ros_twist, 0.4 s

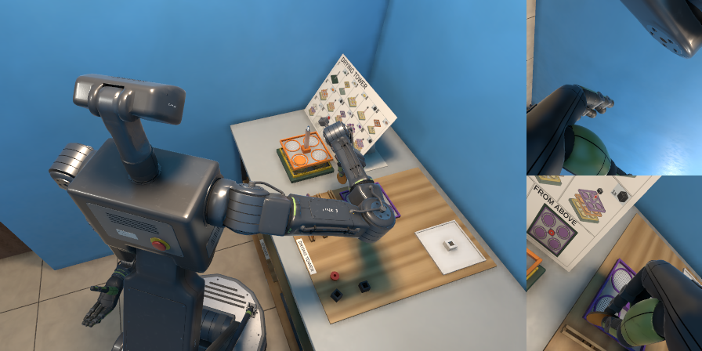R 461 -422 924, -15 11 -98, 59 -79 -18, 0, tips 14 38 124, 17 51 126, 6 44 63, -10 43 56, -22 42 51. L -144 284 701, -64 16 75, 77 15 62, 96, tips 15 12 123, 21 -106 124, 4 -106 125, -13 -107 122, -28 -104 102. Base. Camera -364 -386 1854, 61 19 -77, 29 -96 -1

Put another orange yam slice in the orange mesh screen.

right_twist: {linear: {x: 0.189, y: 0.107, z: 0.027}, angular: {x: 0.51, y: 0.35, z: 0.24}}
right_gripper: {position: 0.000}
right_thumb: {thumb_x: 0.000, thumb_y: 0.000, thumb_z: 0.000}
right_index: {index_x: 0.000, index_y: 0.000, index_z: 0.000}
right_middle: {middle_x: 0.000, middle_y: 0.000, middle_z: 0.000}
right_ring: {ring_x: 0.000, ring_y: 0.000, ring_z: 0.000}
right_little: {little_x: 0.000, little_y: 0.000, little_z: 0.000}
left_twist: {linear: {x: 0.001, y: 0.000, z: 0.000}, angular: {x: 0.00, y: 0.00, z: 0.00}}
left_gripper: {position: 0.096}
left_thumb: {thumb_x: 0.000, thumb_y: 0.000, thumb_z: 0.000}
left_index: {index_x: 0.000, index_y: 0.000, index_z: 0.000}
left_middle: {middle_x: 0.000, middle_y: 0.000, middle_z: 0.000}
left_ring: {ring_x: 0.000, ring_y: 0.000, ring_z: 0.000}
left_little: {little_x: 0.000, little_y: 0.000, little_z: 0.000}
cmd_vel: {linear: {x: 0.000, y: 0.000}, angular: {z: 0.000}}
